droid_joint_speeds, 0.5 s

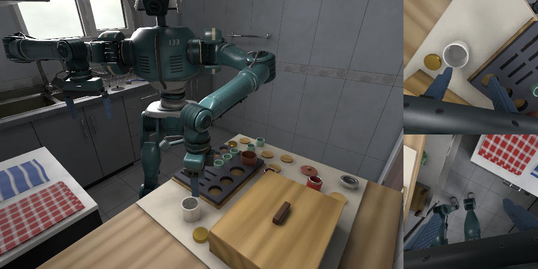R joints 105 55 -95 124 -79 92 -111, 367 -200 245, 0 0 -100, -1 -100 0, 110. L joints 89 29 -103 73 -87 77 -56, 551 170 109, -1 0 -100, -99 17 1, 64. Torso joints 420. Base. Camera 1031 210 534, -87 -5 -48, -4 100 -3

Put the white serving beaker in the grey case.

[0.00, 0.00, 0.00, 0.00, 0.00, 0.00, 0.00, 0.00, -0.10, -0.27, 0.02, -0.43, 0.02, -0.03, -0.14, 0.42, 0.000, 0.000, 0.000, 0.000]
